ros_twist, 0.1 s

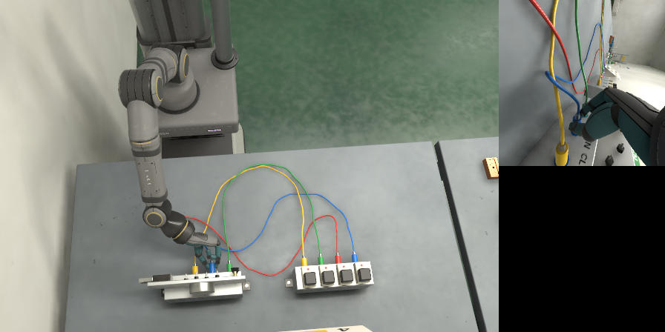R 598 90 47, 77 10 -63, -14 99 -1, 2, tips 15 29 104, 14 49 105, 6 38 52. Base. Camera 814 174 1282, -37 3 -93, 7 100 0

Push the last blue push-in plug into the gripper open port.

twist: {linear: {x: 0.011, y: -0.003, z: 0.001}, angular: {x: 0.00, y: 0.00, z: 0.00}}
gripper: {position: 0.000}
thumb: {thumb_x: -0.009, thumb_y: 0.007, thumb_z: -0.012}
index: {index_x: 0.000, index_y: 0.000, index_z: 0.000}
middle: {middle_x: 0.000, middle_y: 0.000, middle_z: 0.000}
cmd_vel: {linear: {x: 0.000, y: 0.000}, angular: {z: 0.00}}
